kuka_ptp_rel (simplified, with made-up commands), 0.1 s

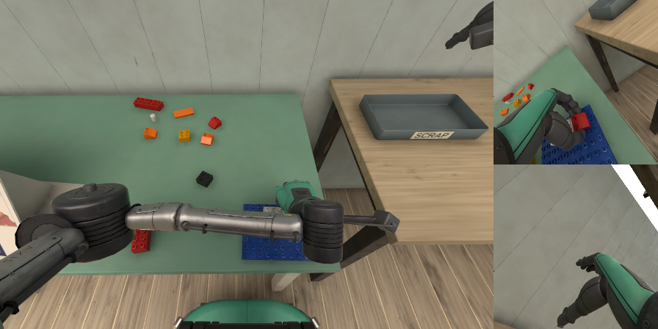R joints 24 57 5 112 21 -35 38, 637 -405 339, 81 -7 -58, 58 -5 82, 96, tips 15 -12 123, 21 106 124, 4 106 125, -13 107 122, -28 104 102. L joints 60 7 -88 111 12 -103 92, 363 -116 26, 1 -3 -100, -100 -1 -1, 30, tips 14 -23 124, 24 -68 125, 6 -68 124, -10 -43 55, -22 -42 51. Torso joints 194. Base. Head 0 43. Camera 162 0 491, 59 0 -81, 0 -100 0

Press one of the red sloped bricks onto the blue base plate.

R: PTP_REL {A1 0.04, A2 -0.02, A3 -0.06, A4 -0.06, A5 -0.01, A6 0.03, A7 -0.01}
L: PTP_REL {A1 0.34, A2 -0.18, A3 0.79, A4 0.46, A5 0.51, A6 -0.79, A7 -0.50}
L: GRIP(33.8)
L: SET_thumb({thumb_x 0.0, thumb_y 1.3, thumb_z 0.0})
L: SET_index({index_x 0.1, index_y -2.3, index_z 0.1})
L: SET_middle({middle_x 0.0, middle_y -1.6, middle_z 0.0})
